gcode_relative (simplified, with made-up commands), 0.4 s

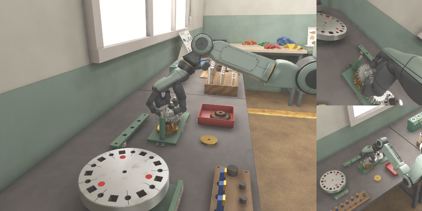R 633 81 77, -5 11 -99, 92 39 0, 26, tips 22 25 129, 22 86 130, 8 54 76, -13 51 68. Base. Camera 417 767 395, 32 -87 -37, -94 -34 -1

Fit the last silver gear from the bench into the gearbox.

G91 G1 X-0.1 Y0.0 Z31.7 A0.0 B0.0 C0.0 S29.6
M100 (thumb) -0.4 -0.9 -0.5
M100 (index) -0.2 3.2 0.2
M100 (middle) 0.0 -1.4 11.4
M100 (ring) 0.0 -1.9 9.5
